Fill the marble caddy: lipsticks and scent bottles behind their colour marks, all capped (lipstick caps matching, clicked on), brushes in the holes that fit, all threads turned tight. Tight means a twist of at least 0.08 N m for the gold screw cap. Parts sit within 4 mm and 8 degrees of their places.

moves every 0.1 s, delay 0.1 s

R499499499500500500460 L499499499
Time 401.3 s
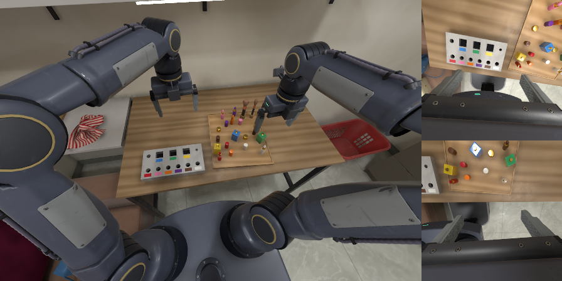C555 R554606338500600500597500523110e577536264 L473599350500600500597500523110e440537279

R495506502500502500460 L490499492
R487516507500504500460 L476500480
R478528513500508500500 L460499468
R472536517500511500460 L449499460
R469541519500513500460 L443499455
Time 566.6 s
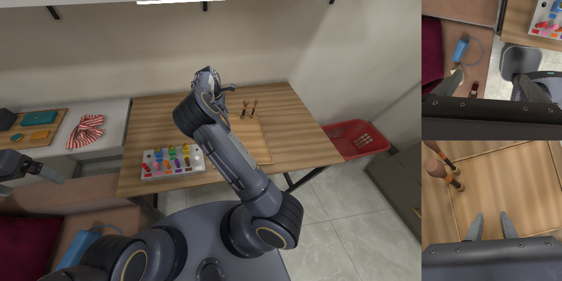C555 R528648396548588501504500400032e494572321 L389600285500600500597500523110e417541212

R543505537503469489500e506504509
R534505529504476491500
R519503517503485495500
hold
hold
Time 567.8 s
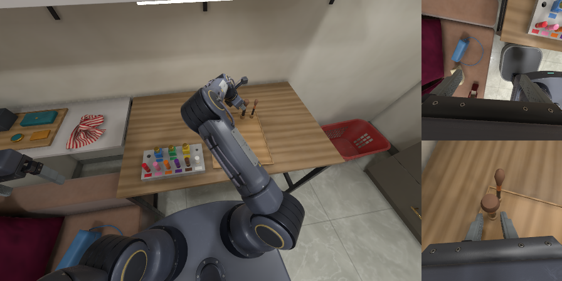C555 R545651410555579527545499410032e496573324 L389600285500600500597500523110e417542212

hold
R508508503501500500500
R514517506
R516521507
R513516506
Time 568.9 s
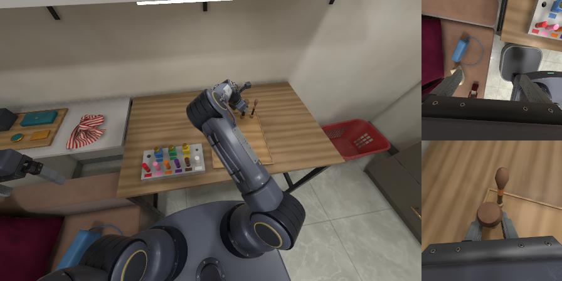C555 R551658413555579528545500410032e499578329 L389600285500600500597500523110e417542212

hold
R500499500
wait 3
R502501499500500500468
R503502500
R503502500
hold
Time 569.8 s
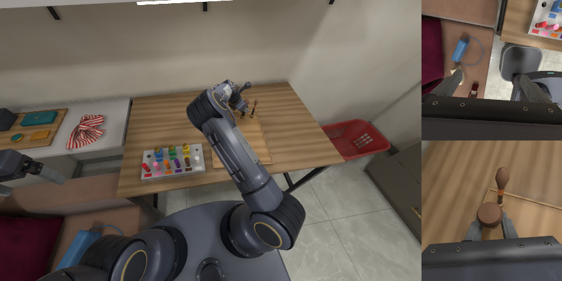C555 R551659414555579527544500410032e499578330 L389600285500600500597500523110e417542212

hold
hold
hold
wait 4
R501497499
R501483499
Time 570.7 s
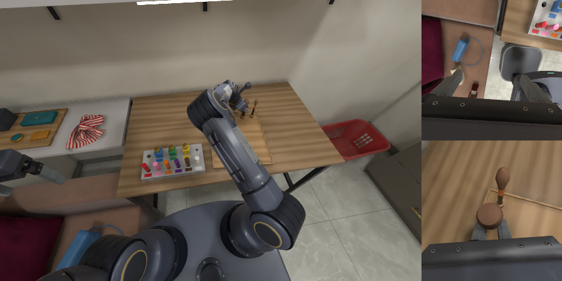C555 R551658413555579527545500410017e499578330 L389600285500600500597500523110e417541212

R499467498
R487455491500498500500
R472453484500495500500
R458460476500493500500
R450471472500493500500
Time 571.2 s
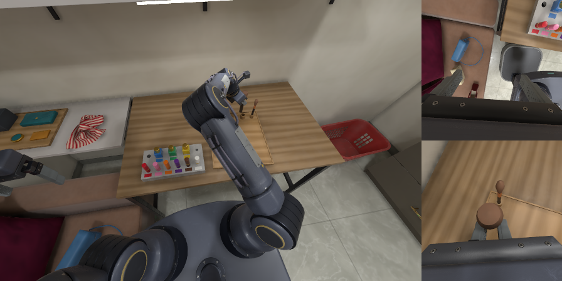C555 R541639408553579531550500413017e496565318 L389600285500600500597500523110e417542212

R446479469500493500500
R445483468500492500500
R444486468499492500500
R442488468499492500500
R444491468500493500500
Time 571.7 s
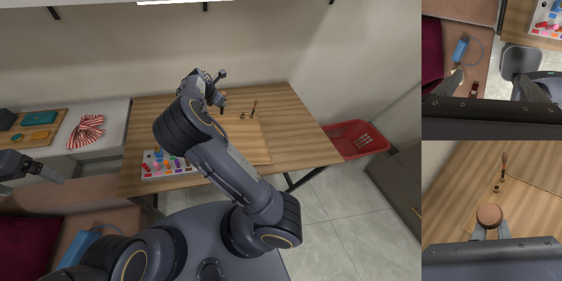C555 R511631392549579538562500421017e487559296 L389600285500600500597500523110e417541212

R444493468500493500500
R442494467500492500500e486504465
R443495468500492500500e487506468
R442497467500492501500e488507470
R443498468500492501500
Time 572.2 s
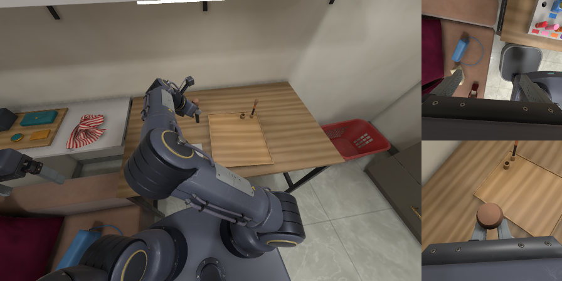C555 R481628376543578545572500431017e480560278 L389600285500600500597500523110e417541212

R443500468500492500500
R443502468500492500500
R442505467499492500500
R443507468500492500500
R443511468500492501500
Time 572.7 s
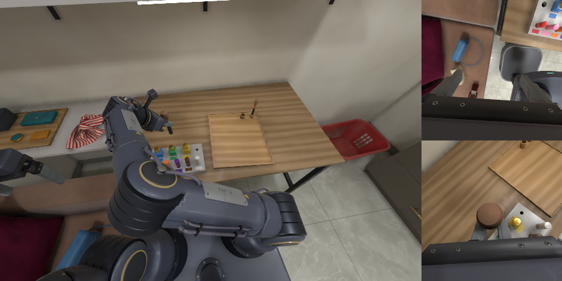C555 R447630358536578551582500443017e474567268 L390600286500600500597500523110e417541212

R446516469500492501500
R451525471500492500500
R458535475500492500500
R474540485
R491537495500497501500e490522497
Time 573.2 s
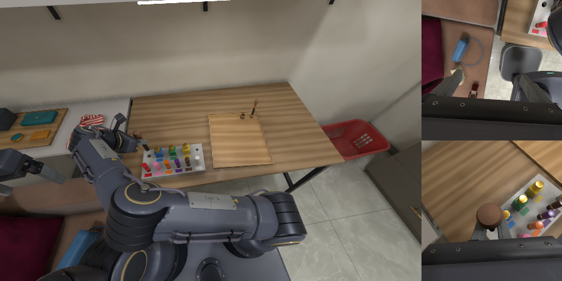C555 R427644347530578555588500453017e467579265 L390600286500600500597500523110e417541212

R500524499
R501508500
hold
hold
hold
R502501499
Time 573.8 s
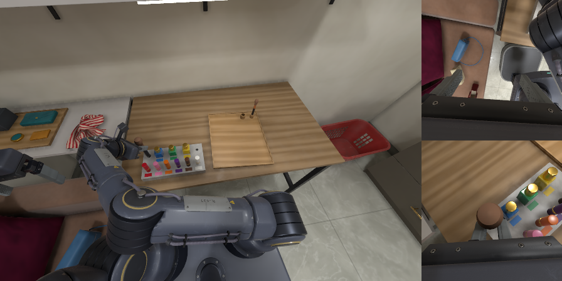C555 R426651347529579555589500454017e466583264 L390600286500600500597500523110e417541212

R502503499
R501505499
R501505499
R501506500
R502506500
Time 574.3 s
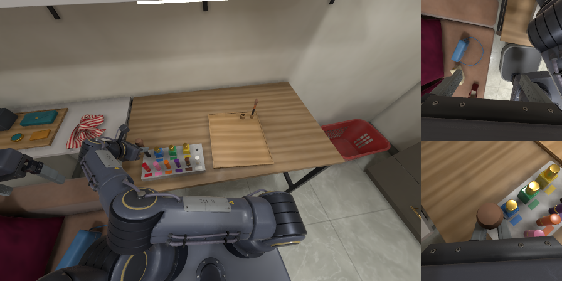C555 R426653347529579555589500454017e465584264 L390600286500600500597500523110e417541212

R502506500
R501505499
R501505499
R501505499
R501505499
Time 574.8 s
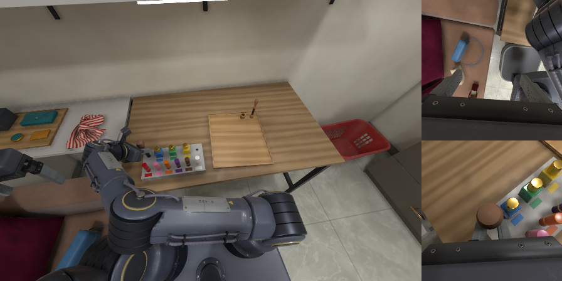C555 R426656347529578555589500454017e465586264 L390600286500600500597500523110e417541212

R501504499
R501503500499500500500
hold
hold
hold
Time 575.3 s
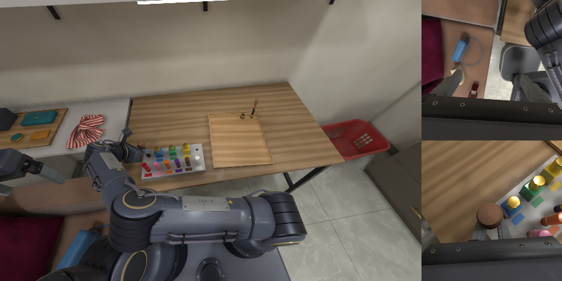C555 R426658347529579554589500454017e465586265 L390600286500600500597500523110e417541212

hold
Re503492507
Re505485515
Re507482520
Re507484521
Re507486522
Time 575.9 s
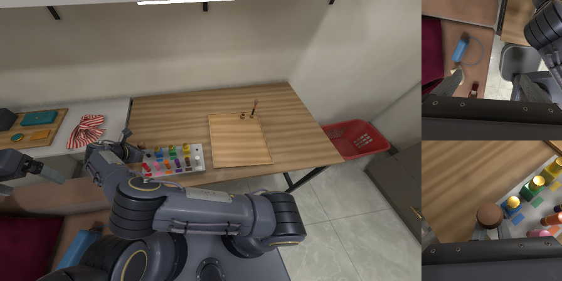C555 R426658347529579555589500454017e467580272 L390600286500600500597500523110e417541212

Re508488522
Re508490523
R501499499500500500510e507492522
Re505495514
hold
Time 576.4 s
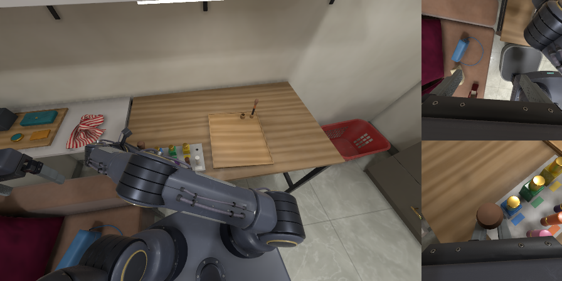C555 R426658347529578555589500454017e471575282 L390600286500600500597500523110e417541212

hold
R501498499
hold
hold
hold
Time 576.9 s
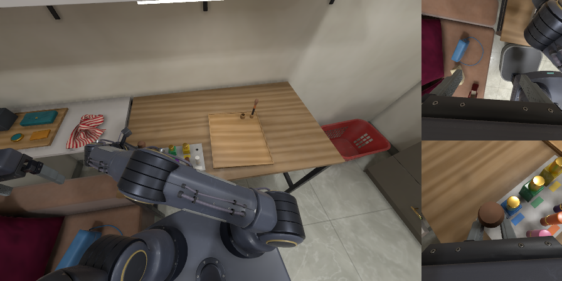C555 R426658347529579555589500454027e471575282 L390600286500600500597500523110e417541212

hold
R501498498
R499494495
R495483488
R492471480
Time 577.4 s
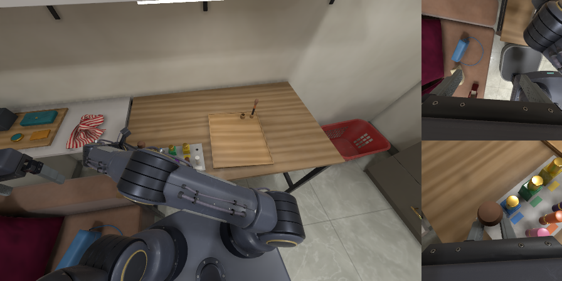C555 R425655345529579555589500454027e471574281 L390600286500600500597500523110e417541212

R492458474
R500454475500501500500e512477489
R524464494500502500500e521468497
R547479514500502500500
R559491526500503500500
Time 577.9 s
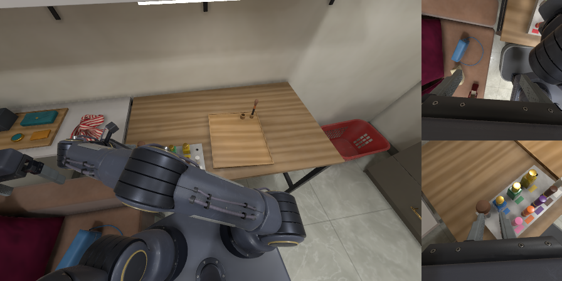C555 R432637339530579554588500452027e480560277 L390600286500600500597500523110e417541212

R560496528500503500500
R561499530500503500500
R560500530500503500500
R558502530
R559503531500502500500
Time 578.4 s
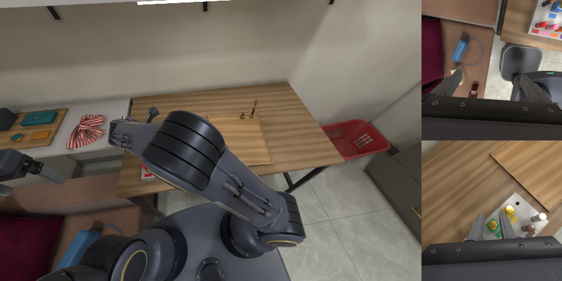C555 R462637354532579553586500448027e494547282 L390600286500600500597500523110e417541212

R559503532500503500500
R558504531500503500500
R557505530500503500500
R559505532
R558505532500502500500
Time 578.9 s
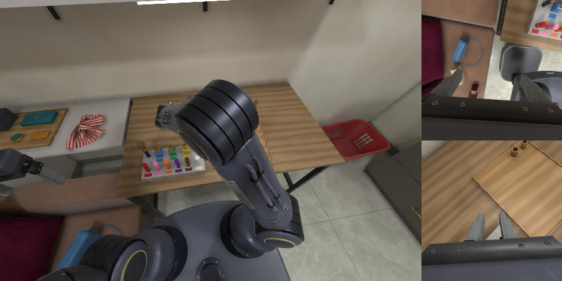C555 R492640371534579551583500445027e505542291 L389600285500600500597500523110e417541212

R558506532500503500500
R557506532501503500500e519501525
R557506532501503500500
R558507532
R556507532500502500500
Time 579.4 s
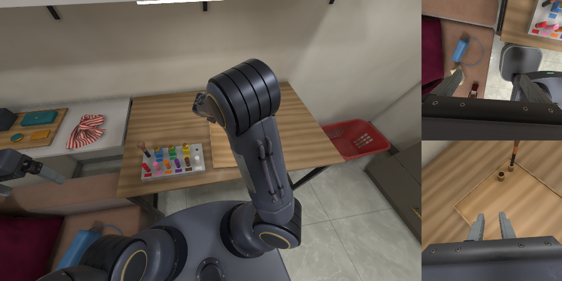C555 R525644389536579549580500441027e515543303 L389600285500600500597500523110e417541212

R557507532500503500500
R556507532
R556509532500502500500
R555509532501502500500
R545509527501502500500
